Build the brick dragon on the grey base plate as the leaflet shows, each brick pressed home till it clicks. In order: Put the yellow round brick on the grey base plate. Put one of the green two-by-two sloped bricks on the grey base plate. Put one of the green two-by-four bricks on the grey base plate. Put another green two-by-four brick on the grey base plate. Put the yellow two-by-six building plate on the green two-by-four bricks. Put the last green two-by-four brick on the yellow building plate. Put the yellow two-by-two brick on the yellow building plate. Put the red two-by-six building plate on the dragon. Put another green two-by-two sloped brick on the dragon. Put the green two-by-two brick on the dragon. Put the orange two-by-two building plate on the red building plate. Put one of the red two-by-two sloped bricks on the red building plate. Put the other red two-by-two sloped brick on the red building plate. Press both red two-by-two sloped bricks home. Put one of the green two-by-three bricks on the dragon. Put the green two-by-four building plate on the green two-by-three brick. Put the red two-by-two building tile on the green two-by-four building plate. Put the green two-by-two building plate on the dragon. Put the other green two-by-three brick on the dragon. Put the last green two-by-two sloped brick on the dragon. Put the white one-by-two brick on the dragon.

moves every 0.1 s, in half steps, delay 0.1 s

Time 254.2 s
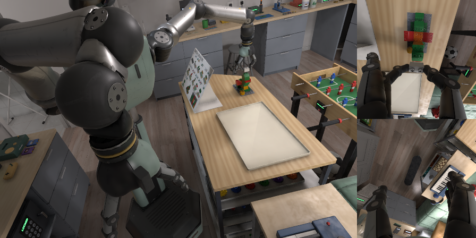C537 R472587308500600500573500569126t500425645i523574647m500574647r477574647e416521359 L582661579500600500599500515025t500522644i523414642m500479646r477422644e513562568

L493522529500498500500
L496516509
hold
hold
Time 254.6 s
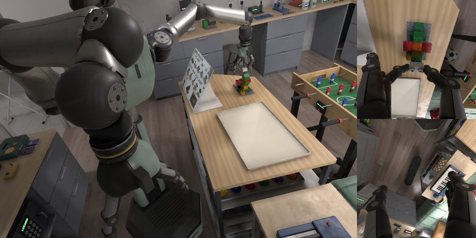C537 R472587308500600500573500569126t500425645i523574647m500574647r477574647e416521359 L582665583499600500599501516025t500522644i523414642m500479646r477422644e514564567

hold
hold
hold
L498508501
L498516501
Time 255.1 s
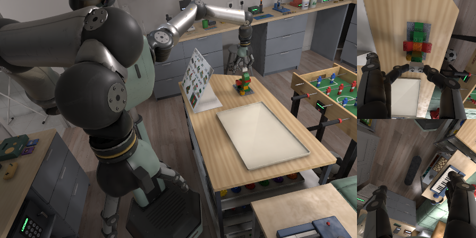C537 R472587308500600500573500569126t500425645i523574647m500574647r477574647e416521359 L582664583499600500599500516025t500522644i523414642m500479646r477422644e514563567

L498518501
L497518499
L496516497
L496514497
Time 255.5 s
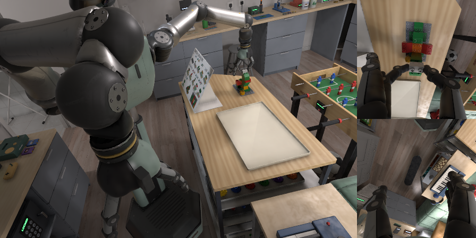C537 R472587308500600500573500569126t500425645i523574647m500574647r477574647e416521359 L582669583499600500599501516025t500522644i523413642m500479646r477422644e516565567

L497510499
L497506499
L498502501
hold
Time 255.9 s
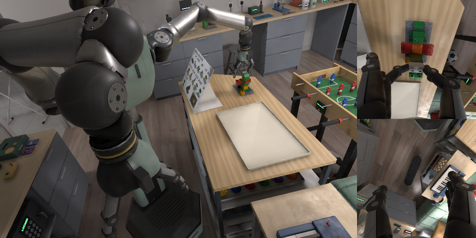C537 R472587308500600500573500569126t500425645i523574647m500574647r477574647e416521359 L582671583499600500599501516025t500522644i523413642m500479646r477422644e516566566

hold
L497506499503500501500
L497510499
L497510499502500499500
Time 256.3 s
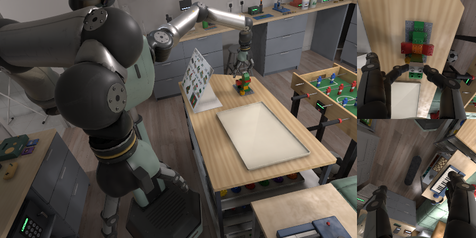C537 R472587308500600500573500569126t500425645i523574647m500574647r477574647e416521359 L582672583499600501599501517025t500522644i523413642m500479646r477422644e516566566

L497510499
hold
hold
L497504499
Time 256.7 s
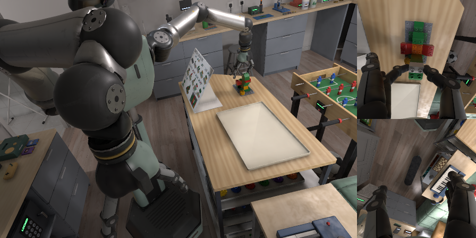C537 R472587308500600500573500569126t500425645i523574647m500574647r477574647e416521359 L582672583500600502599500517025t500522644i523413641m500479645r477422644e516566566

L497500499
hold
hold
hold
